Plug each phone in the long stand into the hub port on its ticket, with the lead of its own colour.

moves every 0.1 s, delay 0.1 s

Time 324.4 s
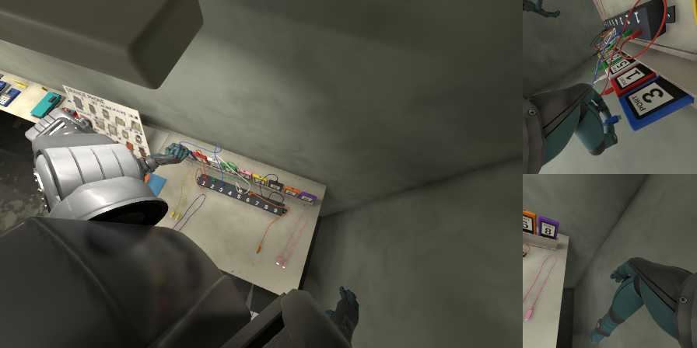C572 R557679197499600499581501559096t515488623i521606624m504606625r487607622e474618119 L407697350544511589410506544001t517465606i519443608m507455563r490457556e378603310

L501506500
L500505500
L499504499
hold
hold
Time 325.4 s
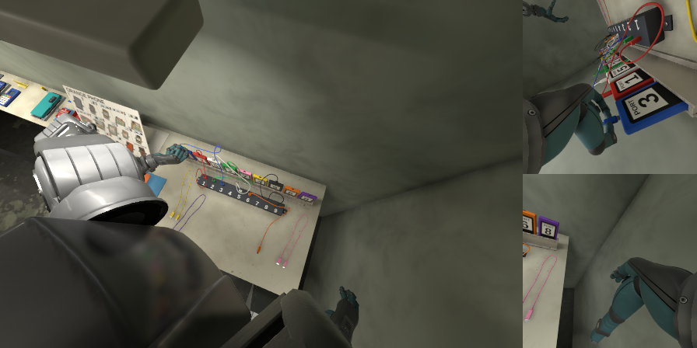C572 R557679197499600499581501559096t515488623i521606624m504606625r487607622e474618119 L407699350547513588411508546000t517465606i520444608m507455563r490457556e378605309

L500503500498501501500
L499504499497502501500t505483491
L499504499498503500500
L500503499497504500500
L500503499495504502500
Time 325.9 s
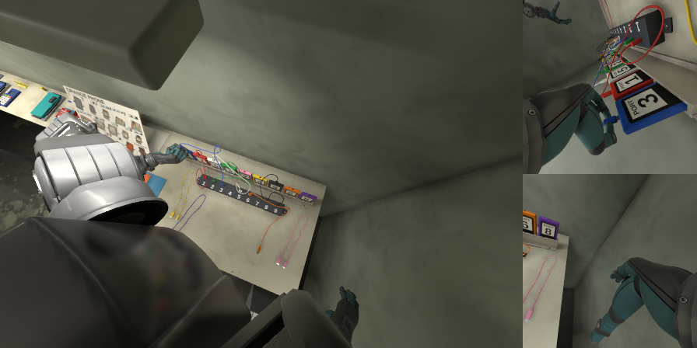C572 R557680197499600499581501559096t515488623i521606624m504606625r487607622e474618119 L407699350550516585413510549000t516464606i519444608m507455563r490457556e379605309

L500503500493501504500
L501503500491494504500
L501503500492489503500
L500503499496485502500
L500504498501485500500
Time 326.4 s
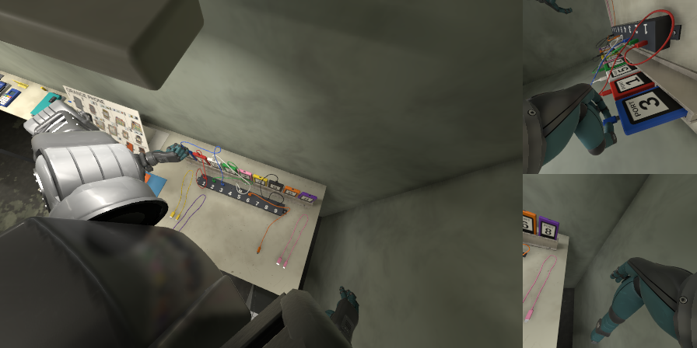C571 R557680197499600499581501559096t515488623i521606624m504606625r487607622e474618119 L407700351539528588408511538000t516464606i519444608m507455563r490457556e378598313

L499504496505488499500
L499503496508495498500
L499503496508502499500
L499503497505507499500
L499503499499508501500
